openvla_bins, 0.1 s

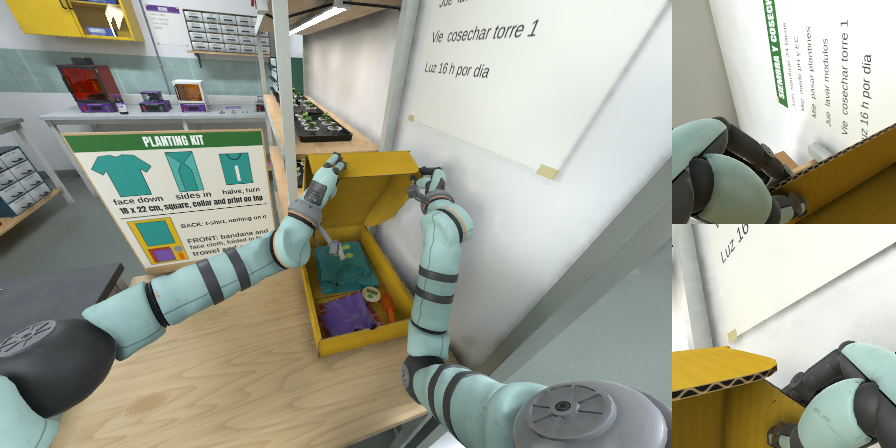R 196 -125 587, -44 -33 84, 74 -66 12, 0, tips 7 37 103, 19 49 107, 4 46 104. L 11 -115 487, 39 -52 76, -22 75 62, 0, tips 12 -37 103, 16 -47 104, 4 -48 103. Base. Head -27 30. Camera 1402, 5 -81 -58

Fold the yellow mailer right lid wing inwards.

127 129 127 136 123 134 0 128 128 128 128 128 128 128 128 128 128 128 128 128 128 128 0 128 128 128 128 128 128 128 128 128 128 128 128 128 128
